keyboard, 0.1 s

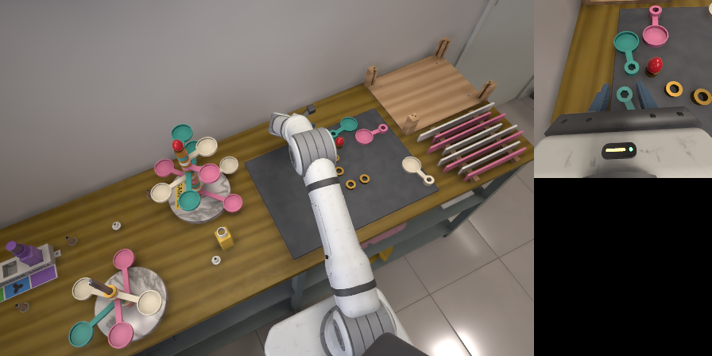R 131 1128 819, 60 71 37, 53 0 -85, 48. Base. Camera 1193, -4 87 48, 100 5 0

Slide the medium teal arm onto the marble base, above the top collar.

-
